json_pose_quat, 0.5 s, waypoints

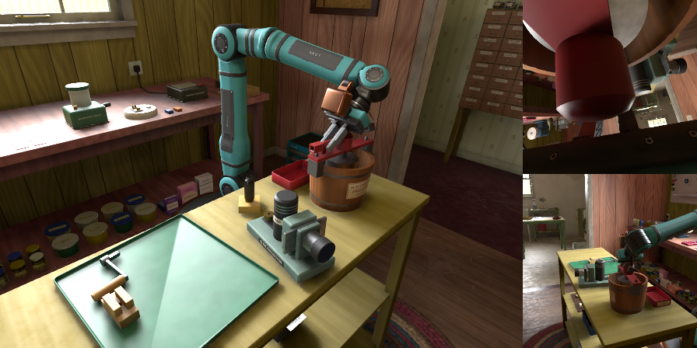R 508 -232 196, -32 -68 -66, 91 -42 0, 18. Camera 758 -1060 556, -43 77 -47, 87 49 1
{"arm": {"position": [0.508, -0.232, 0.196], "rotation": [0.222, 0.768, 0.489, -0.349], "gripper": 0.018}}

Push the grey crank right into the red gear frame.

{"arm": {"position": [0.508, -0.232, 0.193], "gripper": 0.036}}
